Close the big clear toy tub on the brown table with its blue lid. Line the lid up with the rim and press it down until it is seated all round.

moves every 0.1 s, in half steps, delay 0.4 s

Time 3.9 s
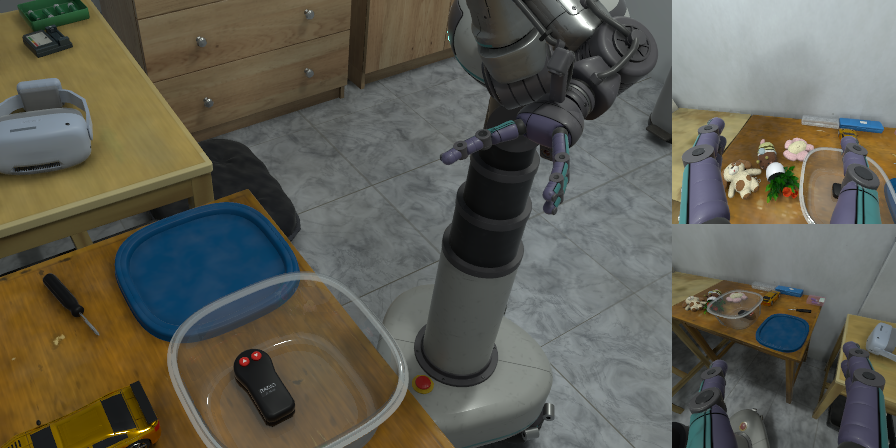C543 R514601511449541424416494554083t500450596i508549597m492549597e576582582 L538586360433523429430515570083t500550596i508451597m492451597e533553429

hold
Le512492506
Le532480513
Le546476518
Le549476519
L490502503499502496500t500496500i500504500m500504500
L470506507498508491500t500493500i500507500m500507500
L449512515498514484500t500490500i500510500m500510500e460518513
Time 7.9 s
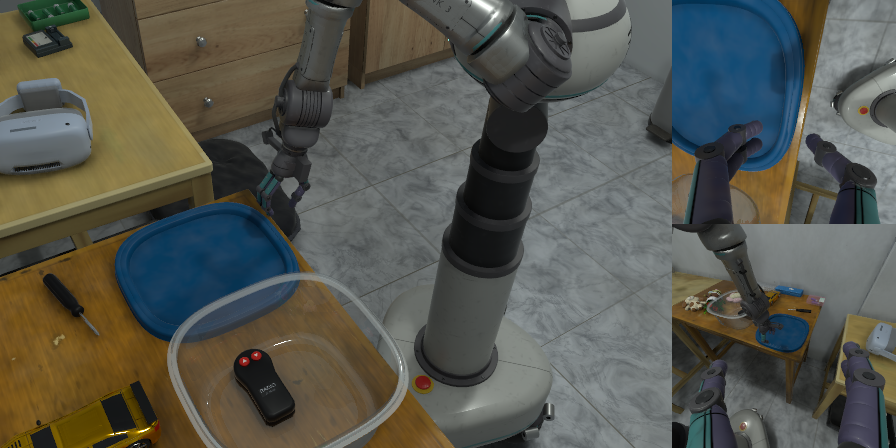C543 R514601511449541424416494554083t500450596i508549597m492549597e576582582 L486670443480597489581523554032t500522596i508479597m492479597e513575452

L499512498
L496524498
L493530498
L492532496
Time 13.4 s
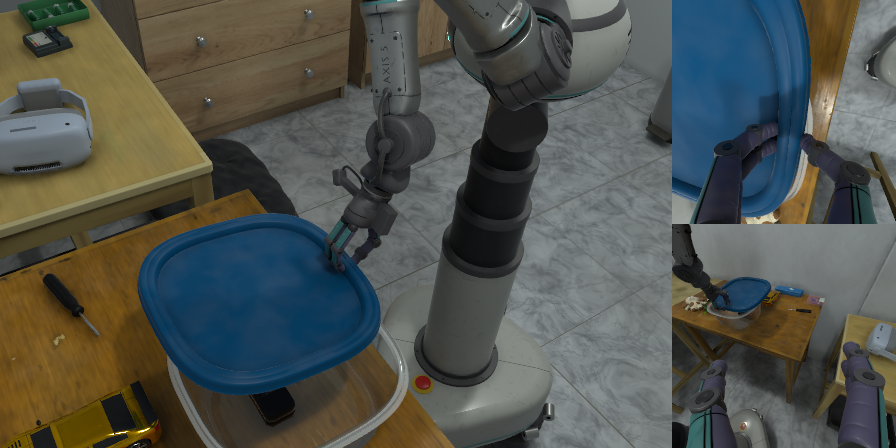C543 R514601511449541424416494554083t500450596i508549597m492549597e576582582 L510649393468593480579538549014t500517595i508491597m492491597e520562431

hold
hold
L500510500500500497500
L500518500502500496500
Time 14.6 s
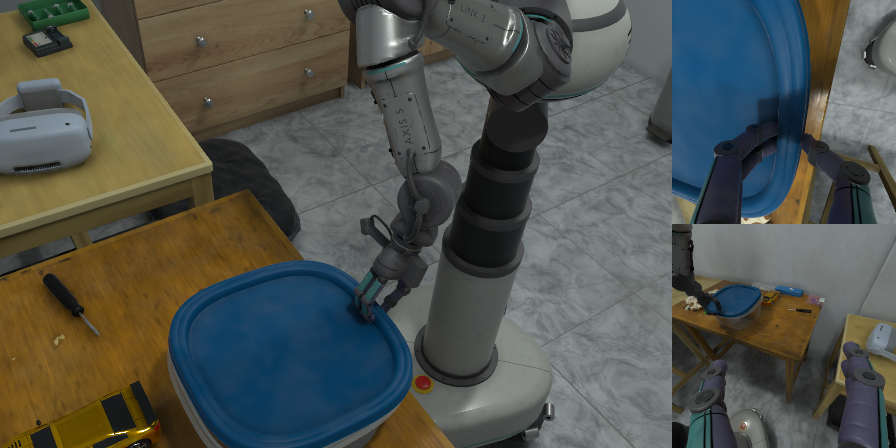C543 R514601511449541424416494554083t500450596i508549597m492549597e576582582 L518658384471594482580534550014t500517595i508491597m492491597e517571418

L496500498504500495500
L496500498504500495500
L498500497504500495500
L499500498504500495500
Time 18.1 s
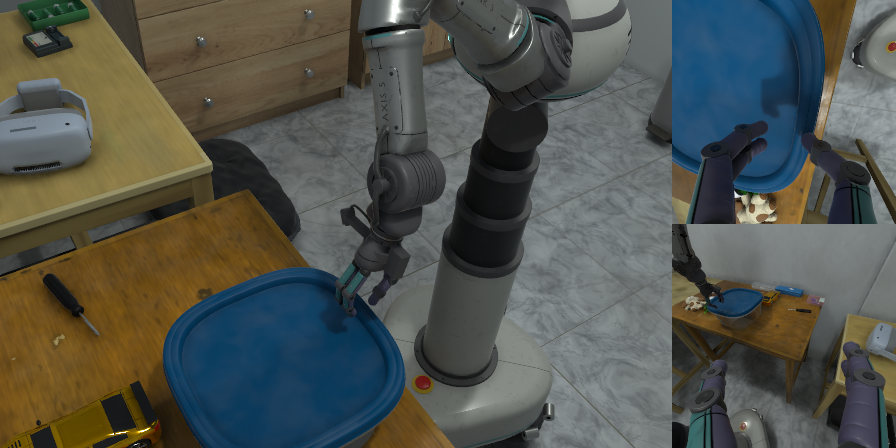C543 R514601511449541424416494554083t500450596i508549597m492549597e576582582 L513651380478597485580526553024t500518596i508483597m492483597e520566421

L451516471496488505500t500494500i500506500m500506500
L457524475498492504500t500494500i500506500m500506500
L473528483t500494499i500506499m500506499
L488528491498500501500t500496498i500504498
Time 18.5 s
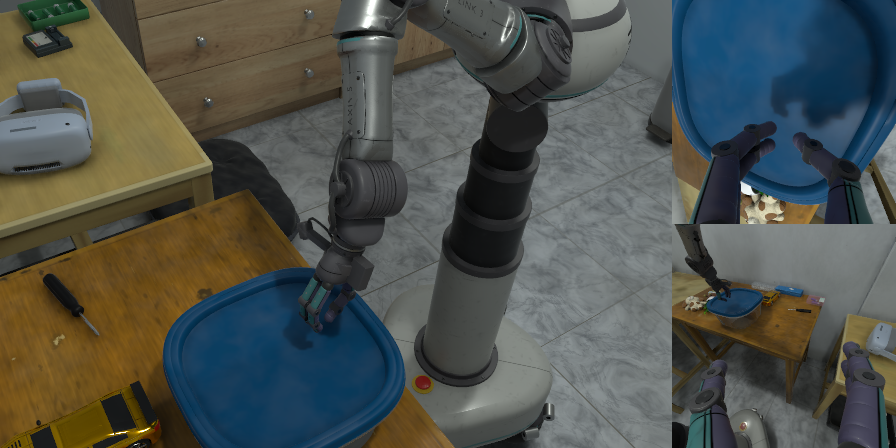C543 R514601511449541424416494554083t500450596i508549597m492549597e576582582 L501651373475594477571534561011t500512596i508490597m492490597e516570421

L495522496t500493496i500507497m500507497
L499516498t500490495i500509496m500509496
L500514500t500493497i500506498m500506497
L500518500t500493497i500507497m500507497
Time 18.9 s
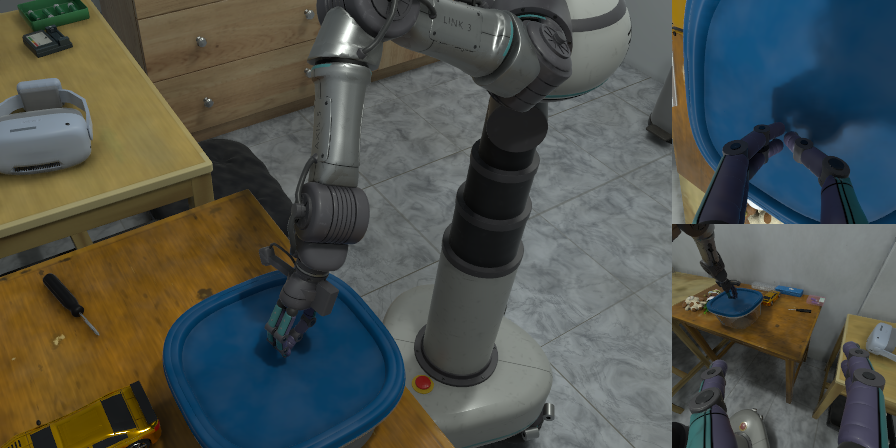C543 R514601511449541424416494554083t500450596i508549597m492549597e576582582 L492656368473593474566537565000t500505596i508496597m492496597e512578419

L500524500t500493496m500508496
L500528500
hold
hold
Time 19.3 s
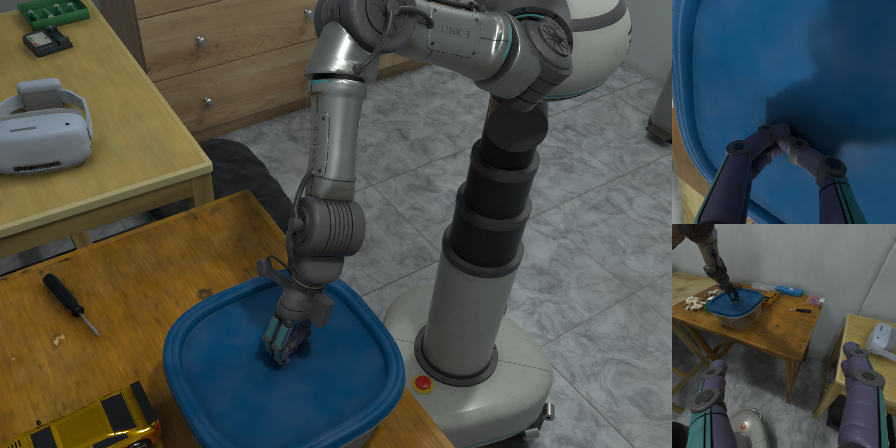C543 R514601511449541424416494554083t500450596i508549597m492549597e576582582 L491659367473592473566538564000t500501594i508499596m492498596e511580417

hold
L499508498t500498499i500505499m500505499
L500492500t500513503i500490503m500490503
L508470507t500530503i500473502m500473502
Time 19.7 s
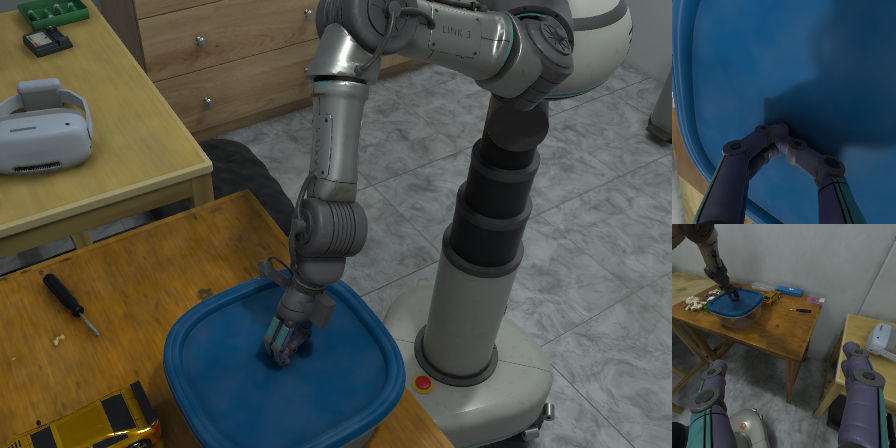C543 R514601512449541424416494554083t500450596i508549597m492549597e576582582 L492660368472592472566539564000t500499593i508498595m492497595e511581417

L517446517t500534502i500470502m500468501
L529434529498500501500i500474499
L537432537
L545434541498500501500e539436546
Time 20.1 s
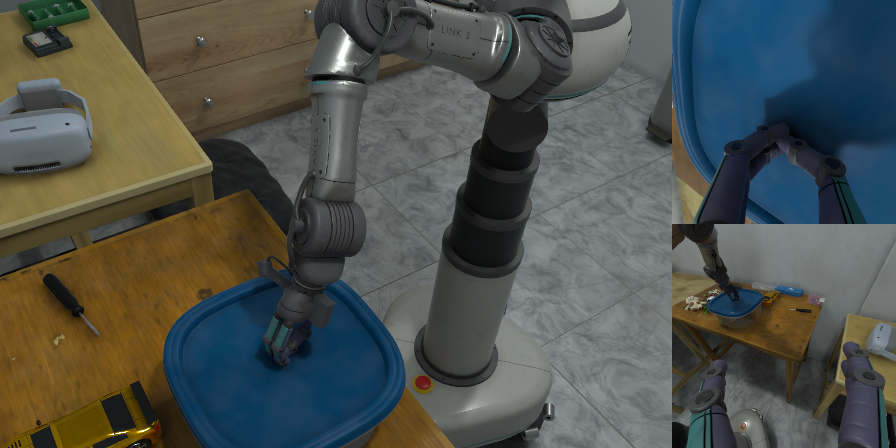C543 R514601511449541424416494554083t500450596i508549597m492549597e576582582 L491659367473593474566538565000t500502594i508497596m492497596e511580418

L549438546498500501500
L550448548
L548456544498500501500
L535468534
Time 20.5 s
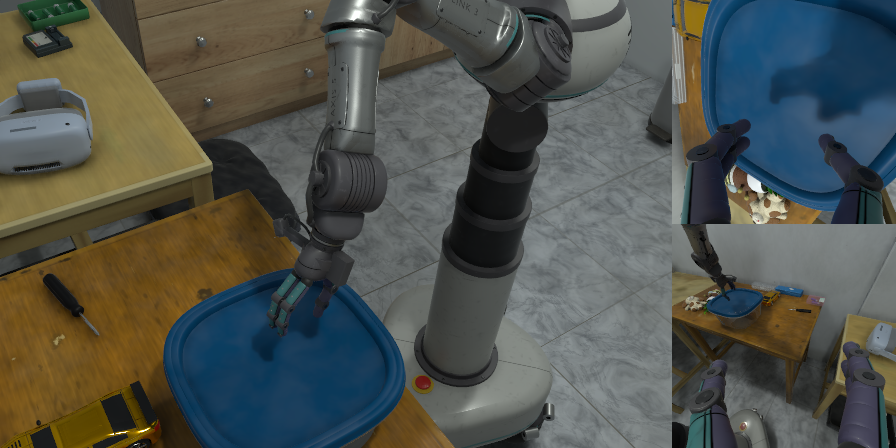C543 R514601511449541424416494554083t500450596i508549597m492549597e576582582 L497646373472592473566539564055t500534597i508468597m492467597e516569426

L525480524
L514490512
hold
hold
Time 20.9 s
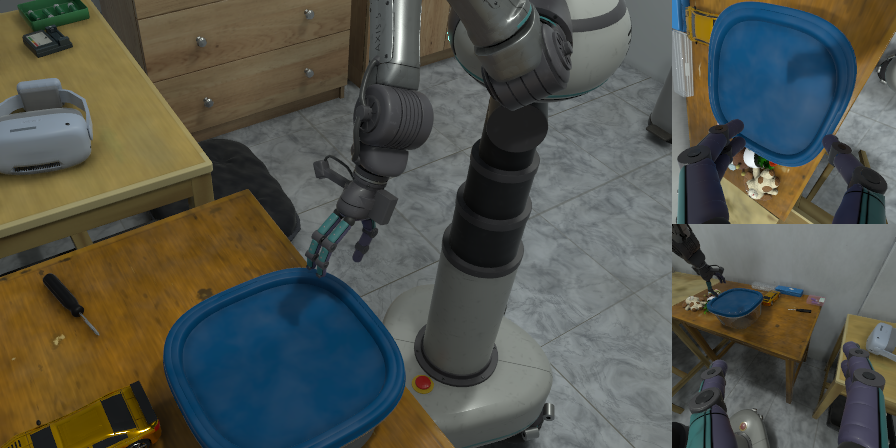C543 R514601511449541424416494554083t500450596i508549597m492549597e576582582 L508634383471591472566541564059t500535596i508465596m492465597e525558437

hold
hold
hold
hold
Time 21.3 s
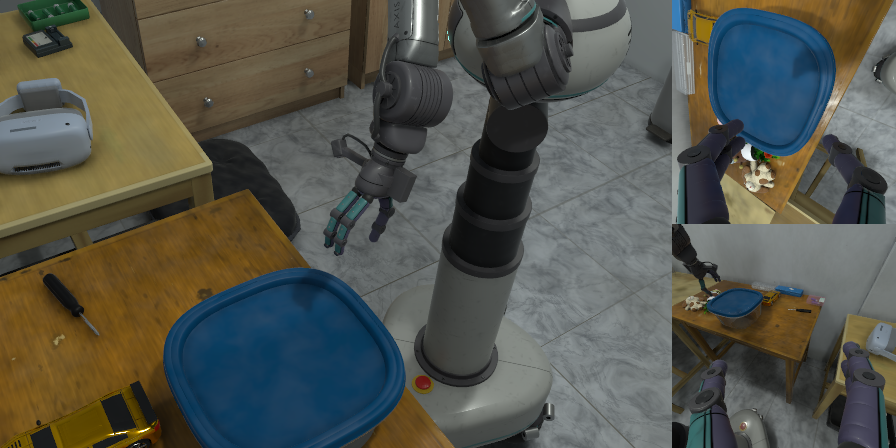C543 R514601511449541424416494554083t500450596i508549597m492549597e576582582 L511631387471591471566541564059t500536596i508465596m492465597e528556441

hold
hold
hold
hold
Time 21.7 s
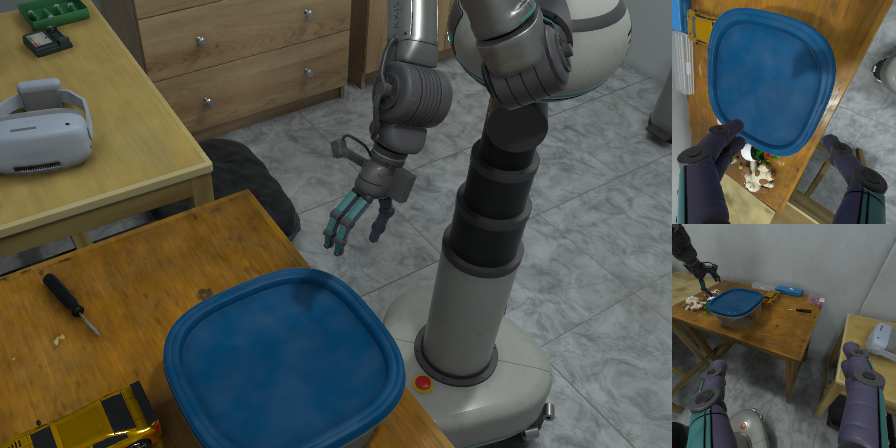C543 R514601511449541424416494554083t500450596i508549597m492549597e576582582 L511631387471591471566541564059t500536596i508465596m492465597e528556441

hold
hold
hold
hold
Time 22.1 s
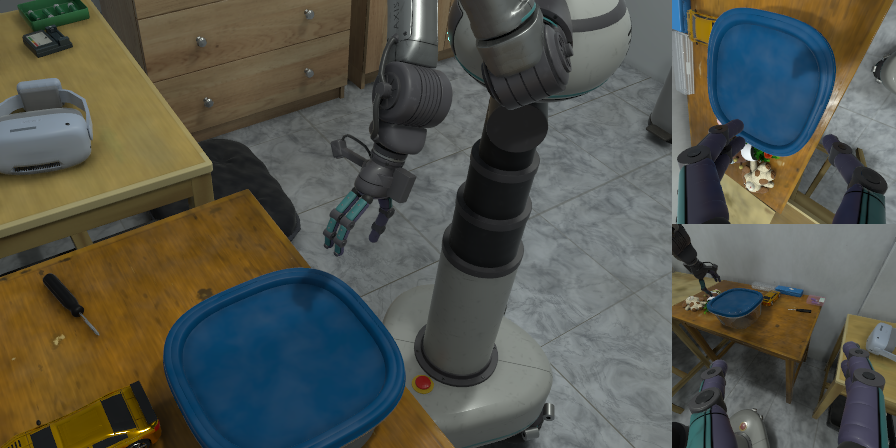C543 R514601511449541424416494554083t500450596i508549597m492549597e576582582 L511631387471591471566541564059t500536596i508465596m492465597e528556441

done
